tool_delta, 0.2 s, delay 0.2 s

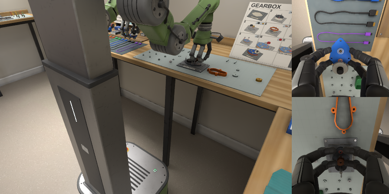R 257 357 849, 0 100 0, -65 0 -76, 14, tips 18 -17 130, 18 13 129, -18 16 130, -18 -16 130. L -100 304 1154, 0 100 0, 65 0 76, 42, tips 18 29 146, 18 -29 146, -18 -28 146, -18 28 146. Base. Camera 1246, -1 55 83, 100 2 0

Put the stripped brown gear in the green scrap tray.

R494500482500500500499t500500500i500500500m500497499r500503498 L500500500500500500485t500483495i502524492m502522493r502479493 B500500500
